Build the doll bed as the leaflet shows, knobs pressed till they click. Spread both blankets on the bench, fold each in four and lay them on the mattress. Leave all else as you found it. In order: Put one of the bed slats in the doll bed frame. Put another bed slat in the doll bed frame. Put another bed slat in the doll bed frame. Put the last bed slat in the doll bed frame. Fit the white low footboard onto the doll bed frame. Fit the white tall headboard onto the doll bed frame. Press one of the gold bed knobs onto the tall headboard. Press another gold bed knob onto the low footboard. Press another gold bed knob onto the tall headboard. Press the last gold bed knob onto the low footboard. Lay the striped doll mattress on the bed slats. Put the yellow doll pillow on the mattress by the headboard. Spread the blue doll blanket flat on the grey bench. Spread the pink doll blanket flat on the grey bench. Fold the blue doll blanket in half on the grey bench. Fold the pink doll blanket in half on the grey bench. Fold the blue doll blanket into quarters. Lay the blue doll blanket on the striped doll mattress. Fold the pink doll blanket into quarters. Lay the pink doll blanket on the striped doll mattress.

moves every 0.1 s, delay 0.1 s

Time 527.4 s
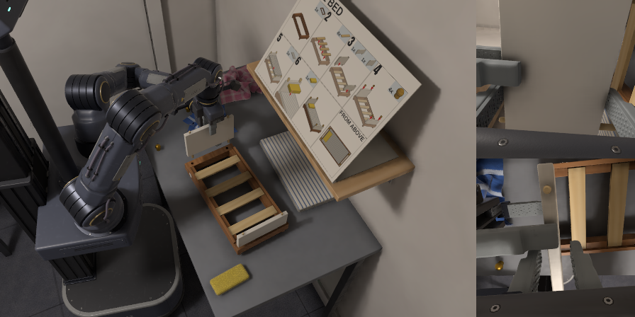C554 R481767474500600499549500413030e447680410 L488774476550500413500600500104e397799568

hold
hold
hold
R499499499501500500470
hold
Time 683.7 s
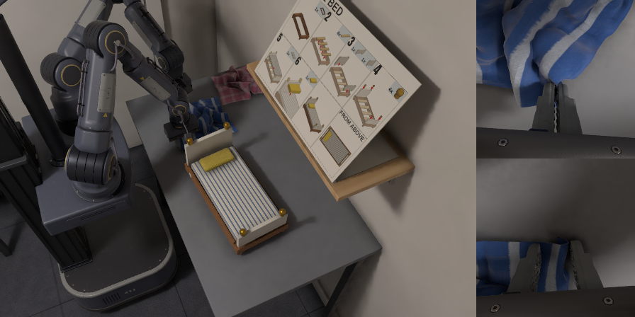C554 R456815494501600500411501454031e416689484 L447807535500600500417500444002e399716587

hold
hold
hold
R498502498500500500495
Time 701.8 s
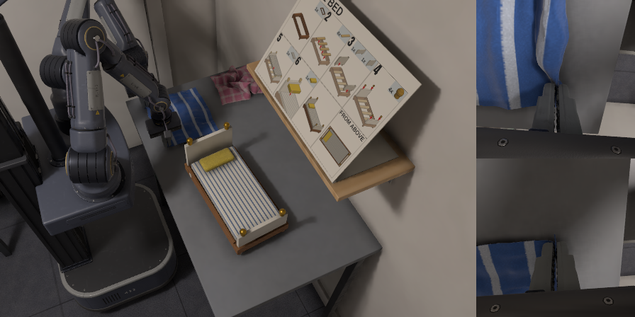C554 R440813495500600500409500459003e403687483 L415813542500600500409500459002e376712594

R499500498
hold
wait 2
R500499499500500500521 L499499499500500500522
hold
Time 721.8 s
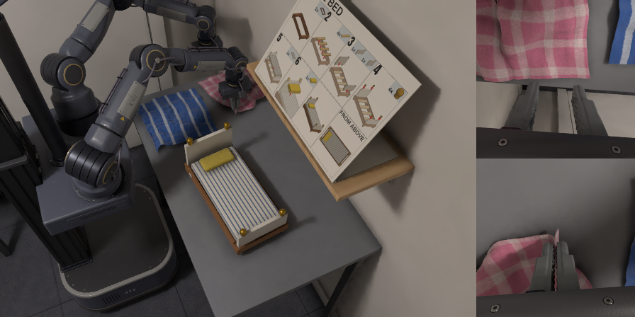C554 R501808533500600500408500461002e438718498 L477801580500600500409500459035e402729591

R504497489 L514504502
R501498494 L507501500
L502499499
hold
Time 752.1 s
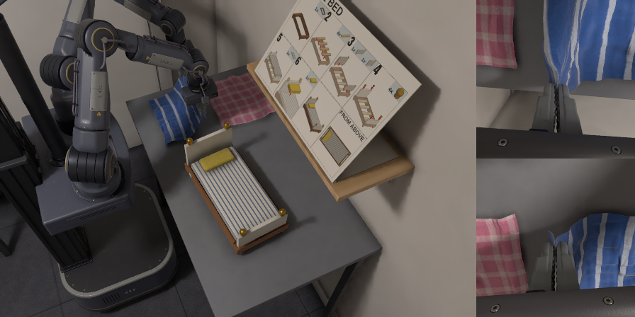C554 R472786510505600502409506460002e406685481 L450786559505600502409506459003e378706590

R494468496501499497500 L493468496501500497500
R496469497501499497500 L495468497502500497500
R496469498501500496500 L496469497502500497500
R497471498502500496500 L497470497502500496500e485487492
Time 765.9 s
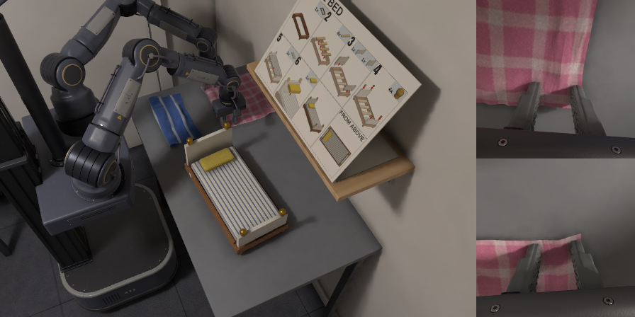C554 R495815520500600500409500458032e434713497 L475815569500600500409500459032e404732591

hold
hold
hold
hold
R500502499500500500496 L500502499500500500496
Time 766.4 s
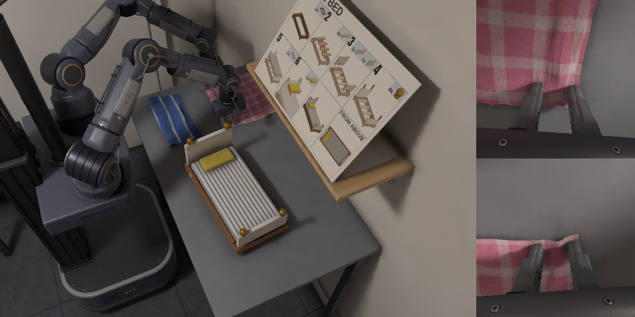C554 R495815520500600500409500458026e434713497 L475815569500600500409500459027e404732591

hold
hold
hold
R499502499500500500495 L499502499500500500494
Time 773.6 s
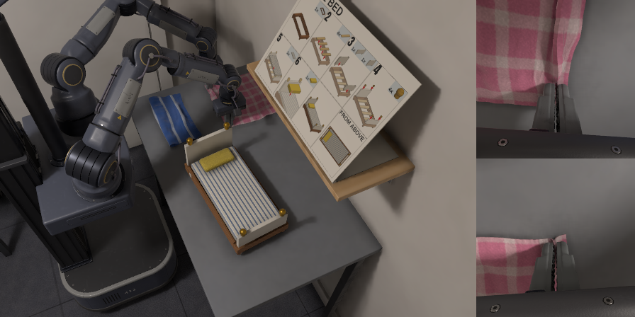C554 R495813520500600500409500458002e433711496 L474813569500600500409500458002e402730592

R495478497 L495478497500500501500
R494474496499500501500 L493474497
R491471496499500502500e490487496 L491471496500500502500
R490467495499500502500 L489467495499500502500
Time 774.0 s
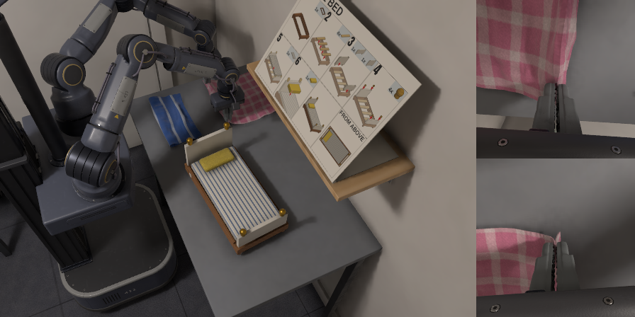C554 R493804520499600499409499458002e430705494 L472804568499600500409499458002e400724591

R490467495499500502500 L488468495499500502500e491486499
R490466494499500502500 L488466495499500502500e491487499
R489467494499500502500 L488467495499500503500
R489467494499500503500 L488466495499500503500
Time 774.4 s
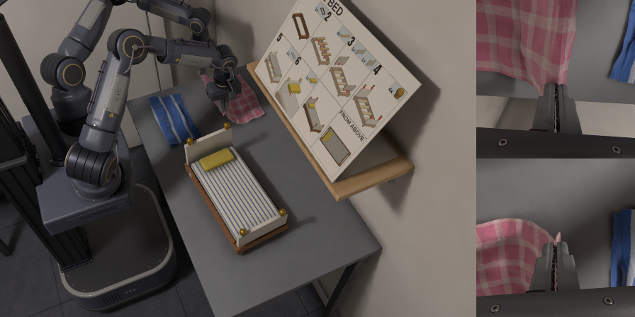C554 R490792518497600498409496458002e426700492 L468792567497600498409497458002e396719591

R489469494499500503500 L488468495499500503500
R490471494499500503500 L489470494499500503500
R490473495499500503500 L490473495499500503500
R490474495498500503500 L490474495499500503500
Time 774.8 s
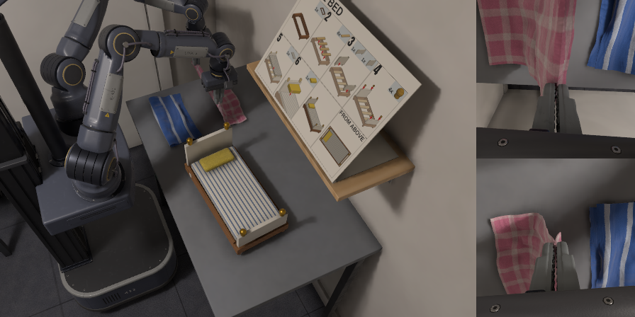C554 R485778516492600497409492459002e422693486 L463778564493600497409492459002e392711588

R490475495498500503500 L490475495499500503500
R490476494498500503500 L490476495499500503500e497494497
R491476494499500503500 L490476495498500504500
R491477495499500503500 L491477495
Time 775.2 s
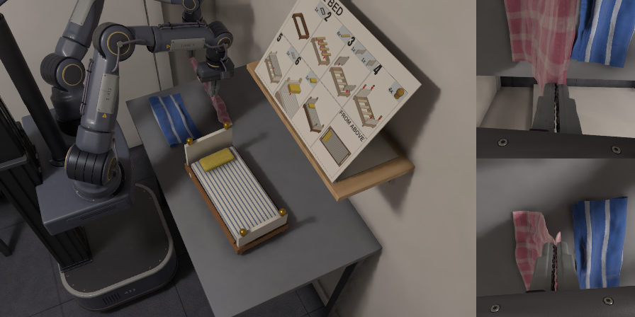C554 R482769515489599494410487459002e420690484 L460769563489599495410488459002e391708587

R492478495499500503500 L491478495499500503500
R493484496 L493484496
R495489497499500502500 L495488497499500502500
R497494498
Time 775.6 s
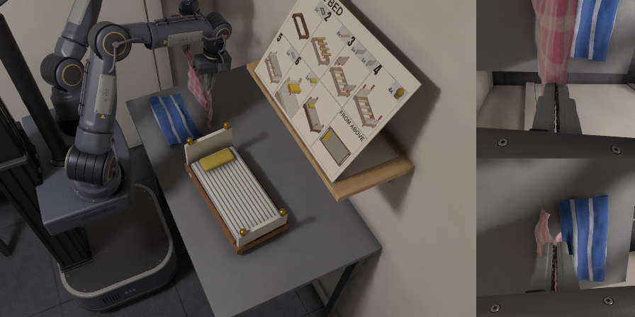C554 R479761513485599493410484459002e419687481 L456761561485599493410484459002e389705585

Re500503504
hold
hold
hold
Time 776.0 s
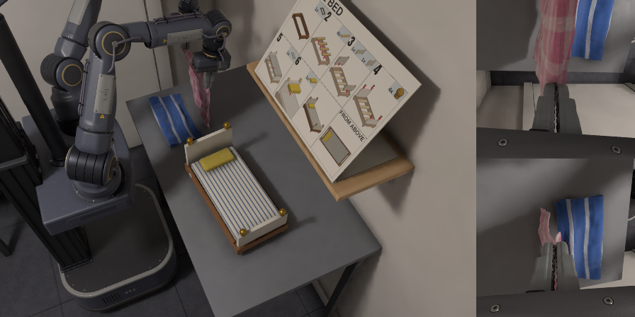C554 R478759513484598493410482459002e419688481 L456759561484598492410483459002e389704585

hold
hold
hold
hold
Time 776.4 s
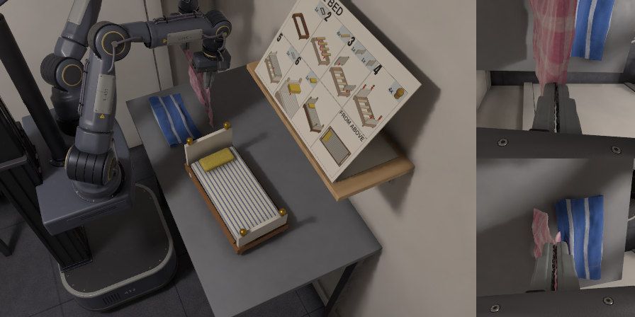C554 R478759513484598493410482459002e419688481 L456759561484598492410483459002e389704585

hold
R500500499
R501502499501500498500 L501501500501500499500
R503504500501500497500 L503503501502500497500
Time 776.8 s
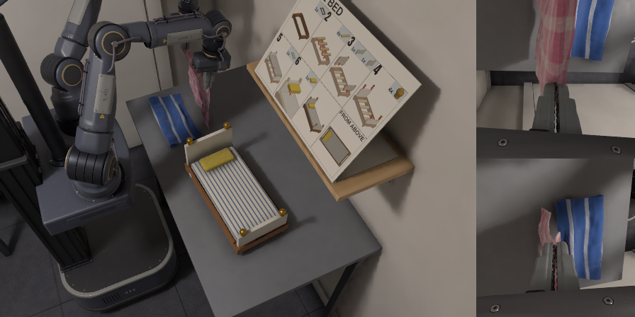C554 R478759513484598493410482459002e419688481 L456759561485599492410483459002e389704585

R505507501502500495500 L506508502503500495500
R509512503503500493500 L509511503503500493500
R512515504504500492500 L512515505504500492500
R515516506504500491500 L514516506504500491500
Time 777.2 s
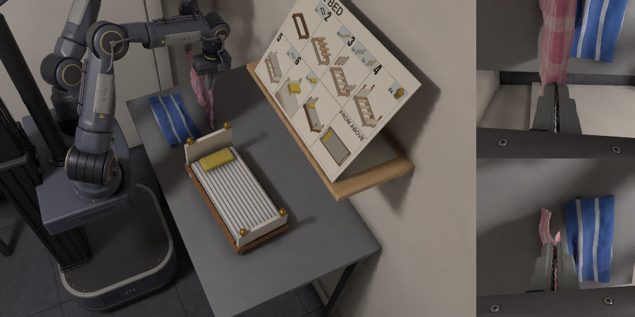C554 R481763514492600496409491459002e417688482 L459763563492600496409491459002e388705586

R517517506504500490500 L516517506504500491500e501508506
R517517507504500490500 L517517507504500491500
R518517507504500491500 L518517507504500491500
R518517507504500491500 L518517507504500491500
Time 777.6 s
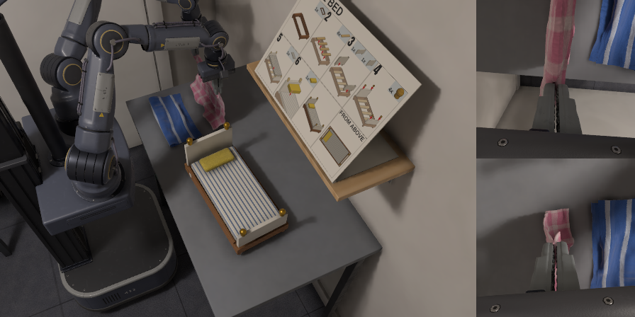C554 R488771518505600502409505459002e417690485 L466771566504600502409505459002e389708588

R518517506504500492500 L518516507504500491500
R518518507504500493500 L518517507504500492500
R519517507503500494500 L518517507503500494500
R518517507502500495500 L518517507502500496500
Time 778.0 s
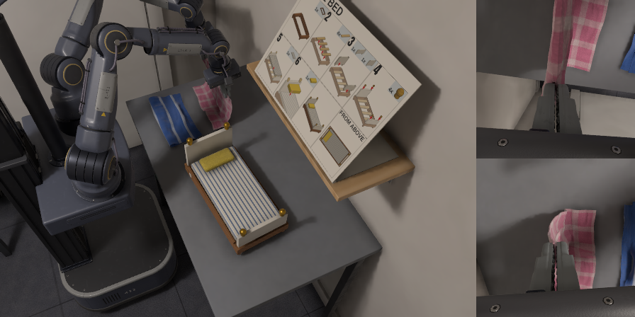C554 R495777520514599506410515459002e419692487 L473777569515599507410516459002e390709588

R517517507 L517517507501500497500e512516503
R516517506501500497500 L516516506501500497500e512516503
R517517506502500497500 L517516506501500497500e512515502
R516516506502500497500 L517516507502500497500e513514500
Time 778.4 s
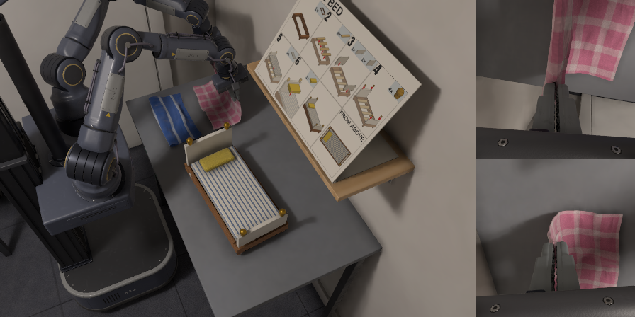C554 R503785524520598508411521459002e425699491 L481785573520598508411521460002e396716590

R517516506 L516516506
R515515506501500498500 L515515506501500498500
R511511504501500498500 L511511504501500498500
R507507502501500498500 L507507503501500498500
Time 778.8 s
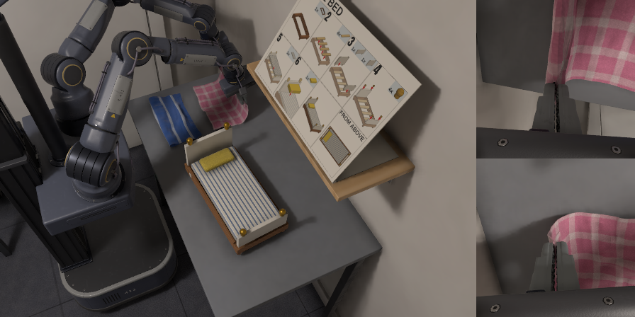C554 R510792527522597510412524460002e430705493 L488792576522597510412524460002e400721589

R503503500 L503502501
hold
R500499499
hold
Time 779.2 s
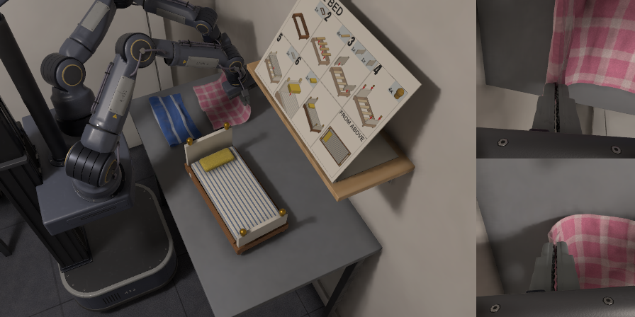C554 R511794528523597511412526460002e431705493 L489794576524597510412526460002e401722589

hold
R497500498500500499500 L497499498501500499500
R494501497 L494501497
R489503495501500498500 L489503495501500498500
R485505493502500497500 L486505494501500498500
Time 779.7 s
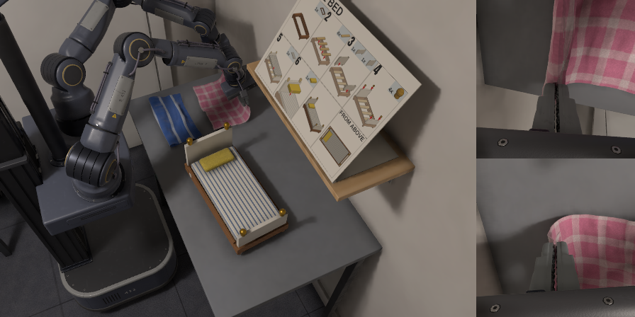C554 R509794527525596511412527460002e429704493 L487794575525596511412527460002e399721590

R482507492 L483506493501500498500
R481508493 L483508493
R482511493499500501500 L484510494500500501500e493502505
R482512493498500503500e494502504 L484512493499500503500
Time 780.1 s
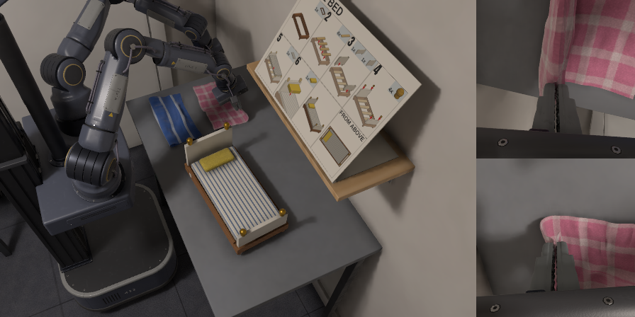C554 R503797525527596512413529460002e425701493 L481797573527596512413529461002e395719591

R483513493498500505500e497503504 L484513493498500505500
R483513493498500505500 L485513494497500505500
R484513494497500506500 L486513494497500506500
R485513494497501508500 L487513495497500508500
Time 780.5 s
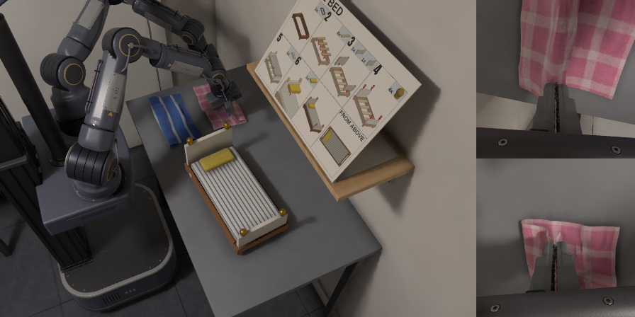C554 R495804522519598508411521459002e423702494 L474804571519598508411521460002e394721593

R489512495497501509500 L490512495497501509500
R490513495496501510500 L491513495496502509500
R492512496496501509500 L492512496496501509500
R492511496496501508500 L492511497497501509500
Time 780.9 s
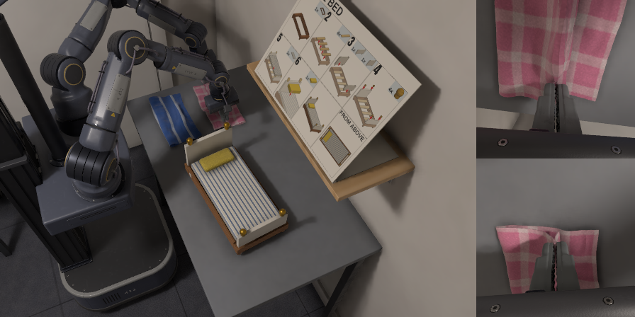C554 R491809521506600503409507460002e427706496 L471809569507600503408507460002e397725593

R494509497497501506500 L495508497498501506500
R496508498499501504500 L496507497498501504500
R498507498 L497506499
R499506498500500501500 L498505499
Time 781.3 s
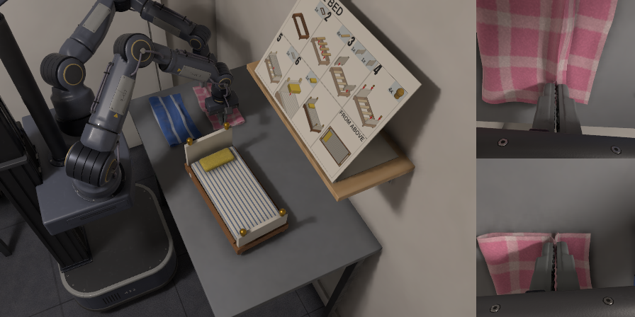C554 R489813520500600500408500461002e429709496 L469813569500600500408500461002e399728593

R499505499 L499505499
R499504499 L499504499
R499503499 L499503499
R499502499 L499502499
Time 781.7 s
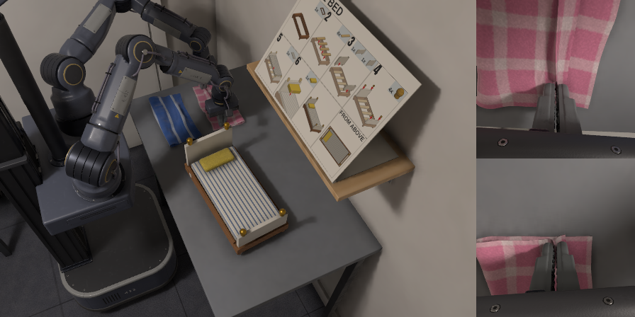C554 R489815520500600500408500461002e430710497 L469815569500600500408500461002e399729593

hold
hold
R498502498500500500507 L498501499500500500507
R498502498500500500512 L498501498500500500512
R496502497 L497501498
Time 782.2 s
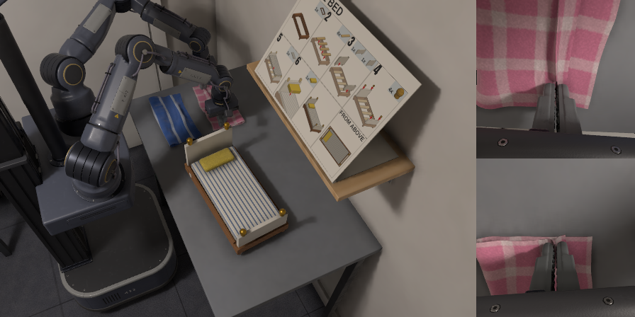C554 R489815520500600500408500461002e430710497 L469815569500600500408500462005e399729593

R495502497500500500517 L496501497500499500515e499504502
R495501497 L495501497
R496502497500500500506 L496501498500500500505
R496502497 L496501498
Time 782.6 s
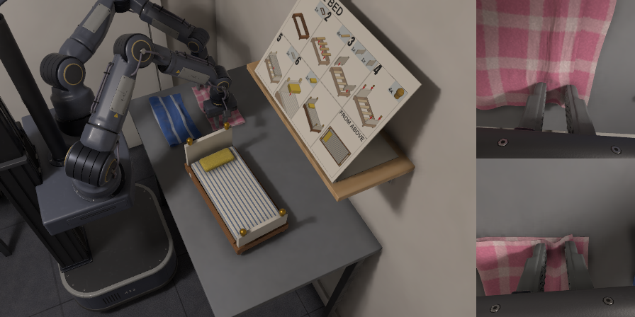C554 R488815519500600500408500461024e429709497 L467815568501600500408501461024e398729594

R496502497500500501505 L496501497500500500505
R495502497 L495501497
R495502497500500500506 L496501497500500500506
R495502497 L496501497
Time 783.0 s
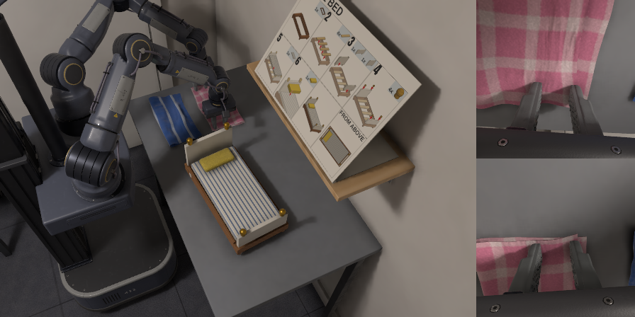C554 R486815519500600500408500461035e428708497 L466815567501600500408501461034e397728594

R496502497 L496501497
hold
L498501499
R498502498
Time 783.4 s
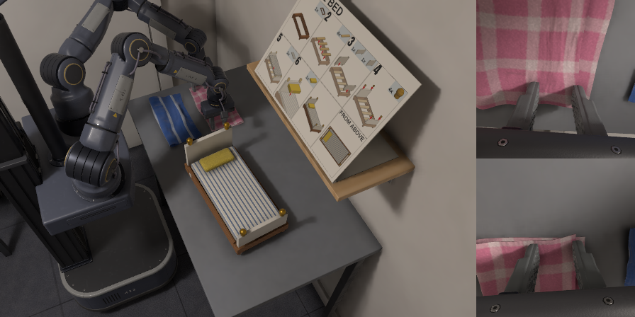C554 R485815518500600500408500461035e427707497 L465815567501600500408501461034e397728594

hold
R498501498
R499499498 L499500499
R499497498 L499499499
R499491499500499500500 L499496499
R499486499500498500500 L499493499500499500500
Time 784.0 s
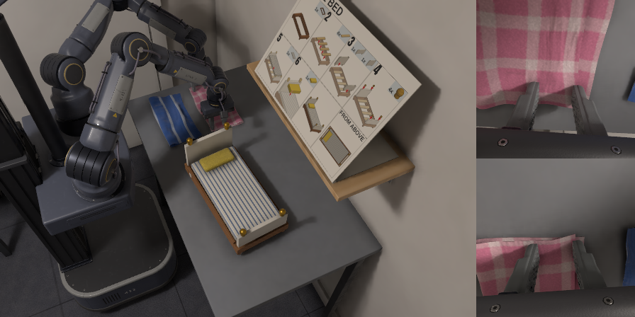C554 R485814518500600500408500461035e427707496 L465815567500600500408500461035e397728594

R498484499500497500500 L500491499
R497485497500495500500 L500490499500499500500
R494486497500490500500 L500490499500499500500
R491487496500487500500 L499489499
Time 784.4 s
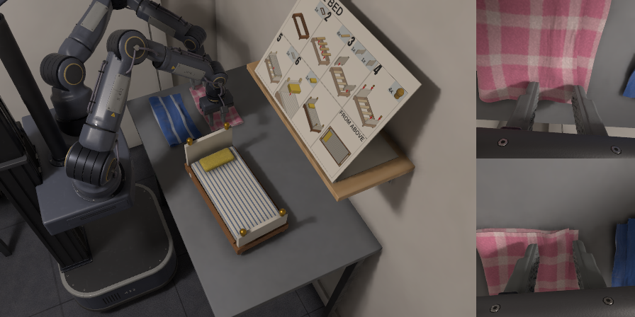C554 R484808518500600500412500453035e425702494 L465811567500600500408500460035e396726594

R488489496500484500500 L497489500499499500500
R487489495500483500500e492489493 L496487501498499499507
R487489495500482500500 L495487502497500499500
R487489495500482500500 L494485503497500498514
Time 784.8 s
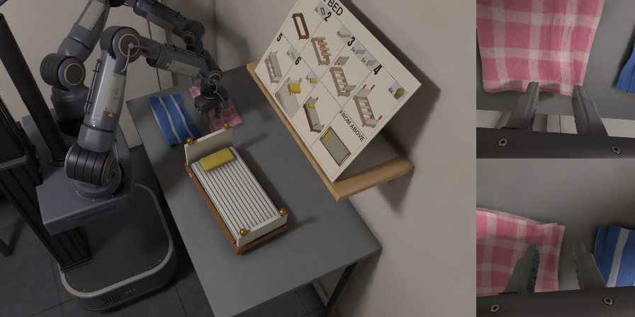C554 R479803516500600500425500434035e422697490 L464806568501600497409500459042e393723594

R488490494500482500500 L493484503497500498500
R487490495500482500500 L492483504496500498506e484496505
R487490495500482500500 L492482504495500498500e483496505
R487490495500483500500 L491482505495500498506e482497505
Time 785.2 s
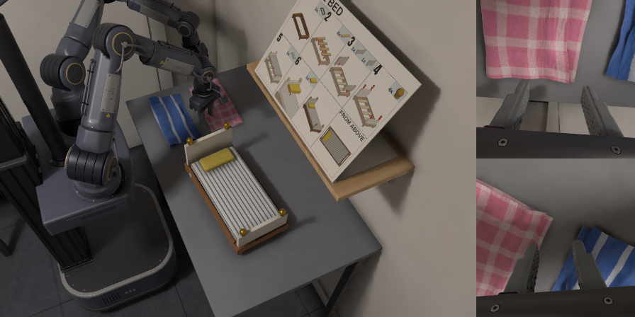C554 R474799514500600500445500417035e419691485 L461799570504600491409500459055e386721596

R487493494500483500500 L491482505496500498500e482496504
R486496494500482501500 L490481505495500498507
R486499494500482500500 L490482504495500498500
R486502494500483500500 L490483504495500498507
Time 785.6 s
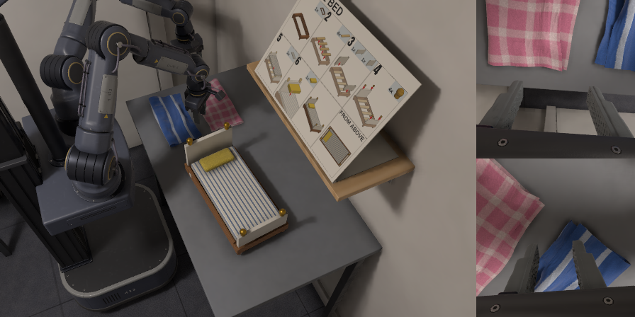C554 R469797512500600500467500405035e418687481 L457792572507599485409500459068e378718597

R485503494500483500500 L489484505494500498500
R485503493500483500500 L489484505494500497508
R486503493500482500500 L488484505493500497500
R485503493500482500500 L487484504493500497509
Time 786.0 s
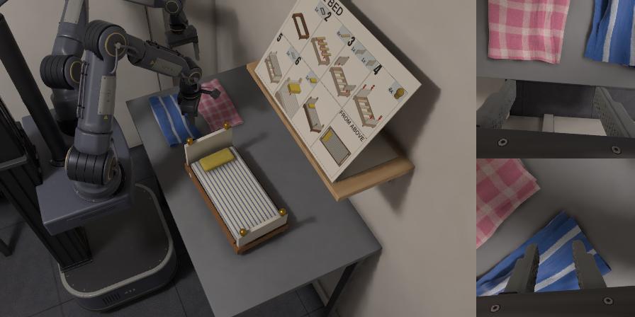C554 R464799510500600500488500401035e417685478 L453787574511597478409500459083e371717598

R486503494500483500500 L487485505493500497500
R485503494500482500500 L486486505493500497508
R485503494500482500500 L485486505493500497500e478505504
R486502494500483500500 L486486505493500497507
